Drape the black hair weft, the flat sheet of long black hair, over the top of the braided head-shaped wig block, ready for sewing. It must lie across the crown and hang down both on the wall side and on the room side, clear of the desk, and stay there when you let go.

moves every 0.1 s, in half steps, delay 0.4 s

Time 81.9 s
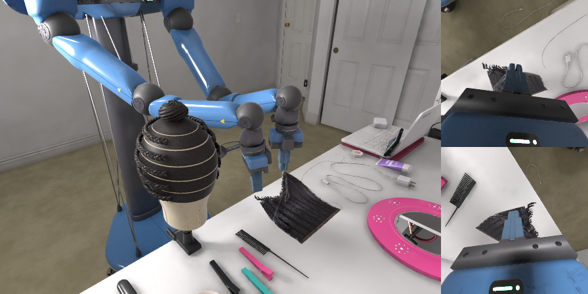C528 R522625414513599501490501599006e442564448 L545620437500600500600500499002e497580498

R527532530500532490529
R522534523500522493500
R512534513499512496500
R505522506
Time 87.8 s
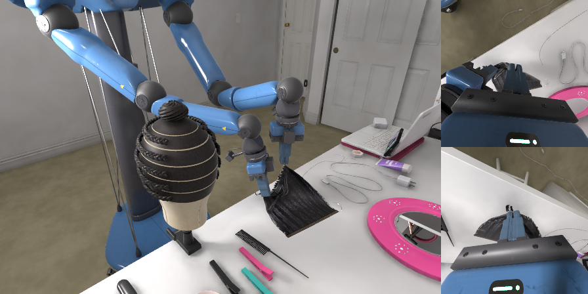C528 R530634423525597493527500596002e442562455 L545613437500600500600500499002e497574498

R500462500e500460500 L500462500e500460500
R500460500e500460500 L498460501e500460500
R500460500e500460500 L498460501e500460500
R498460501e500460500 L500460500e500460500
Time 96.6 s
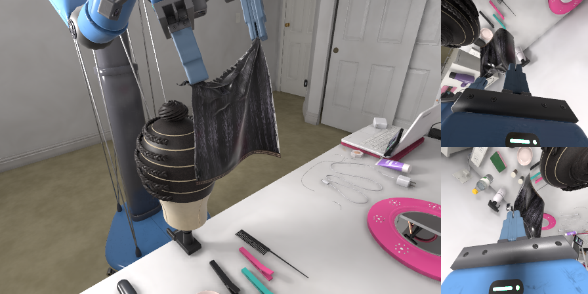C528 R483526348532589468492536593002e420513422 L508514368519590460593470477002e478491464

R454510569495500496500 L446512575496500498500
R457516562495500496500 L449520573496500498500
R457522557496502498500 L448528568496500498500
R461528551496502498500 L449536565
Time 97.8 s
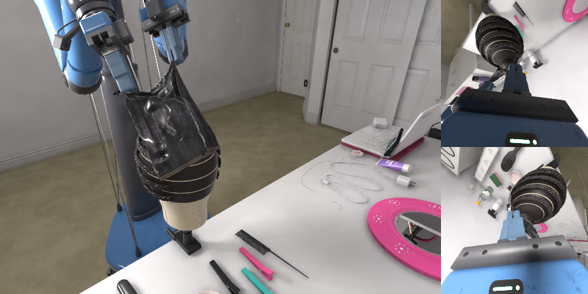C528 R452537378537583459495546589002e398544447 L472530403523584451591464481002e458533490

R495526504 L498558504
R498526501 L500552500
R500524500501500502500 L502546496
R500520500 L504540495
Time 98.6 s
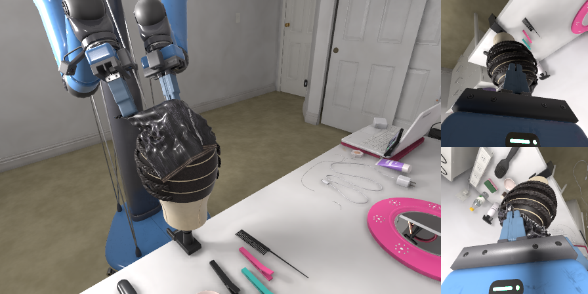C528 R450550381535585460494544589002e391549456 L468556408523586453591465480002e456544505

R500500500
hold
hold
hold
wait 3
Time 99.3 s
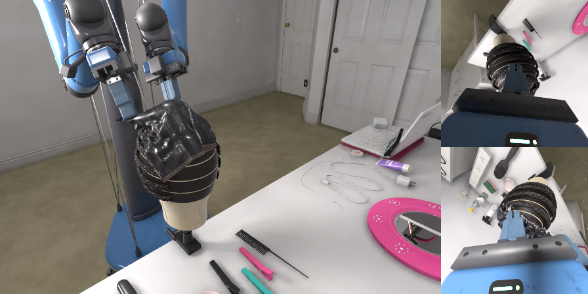C528 R450551381535585460494544589002e391549456 L469558408523585453591465480002e457544506

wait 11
R500500503500500500540 L500500500502500499540
R500500503500500500540 L500500500502500499540
R500500500500500500540 L500498500500500500540
R500498500500500500540 L500498500500500500540
R500498500500500500533 L500500500500500500540
L500500500500500500539
hold
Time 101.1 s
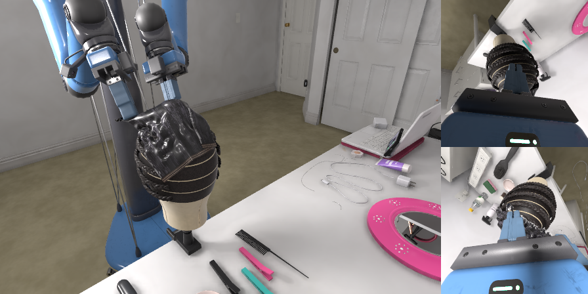C528 R450552381535585460494544590011e391549456 L469558408523586454591464480002e457544506

hold
R500500500500500500503 L498498501500500500506
R491492502499500498500 L502490509
R478480504496500498512 L504478519497500500511
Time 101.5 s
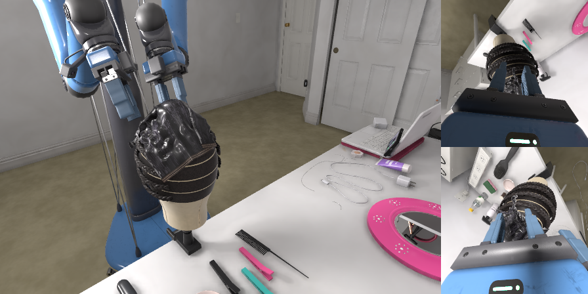C528 R450551381535585460494544590044e391549456 L469558408523586454591464480042e457544506

R462466506495500496500 L509462533494500499500
R448454507494500495520 L517446542493500498521
R438450507491500494500 L523434545493500498500
R432452506491500494521 L529430543493500498521
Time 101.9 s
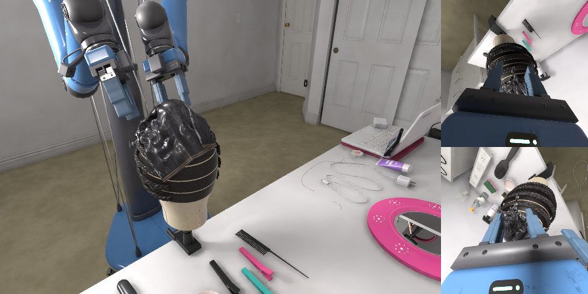C528 R447550381536584459495545589060e390550457 L469555409523585453591464480059e457545507

R438456504492502496500 L531434535493500498500
R451464501493502498500 L527444527495500496500
R468478501496500498500 L519464516496498498500
R487490500 L508486507
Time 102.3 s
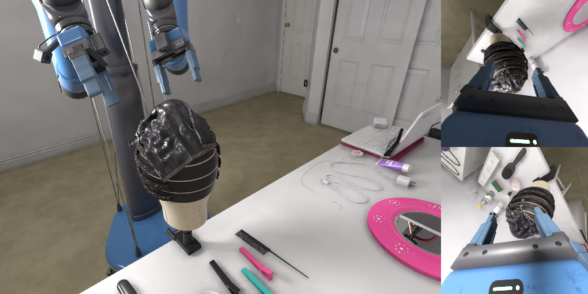C528 R434539383540580454497551586093e385551458 L474542419524582448591462482094e458546510

hold
R500500500
hold
hold
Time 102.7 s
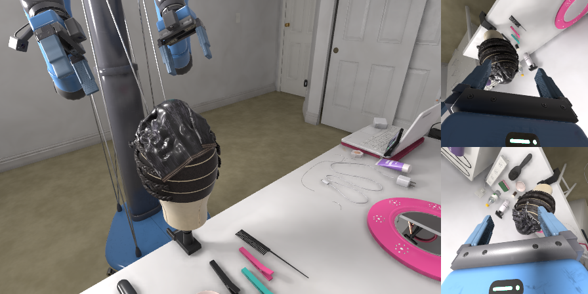C528 R427534383541577451498554584094e383551458 L478534423526580446590460484094e460546509

hold
hold
hold
hold
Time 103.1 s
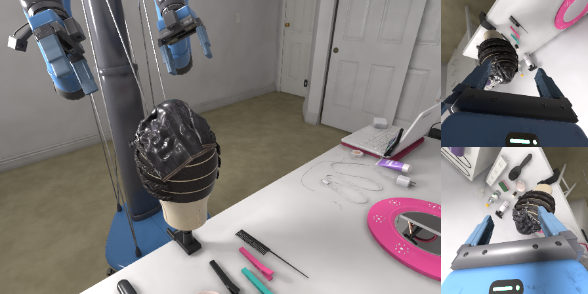C528 R427534383541577451498554584094e383551457 L478534423526580446590460484094e460546509

hold
hold
hold
hold
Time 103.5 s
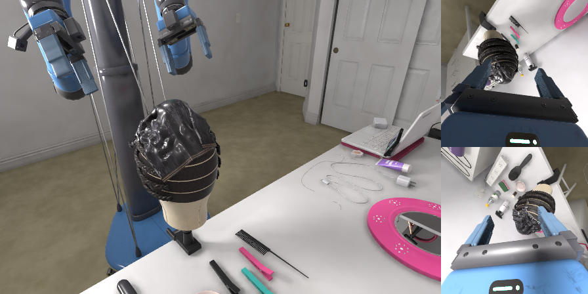C528 R427534383541577451498554584094e383551457 L478534423526580446590460484094e460546509

done
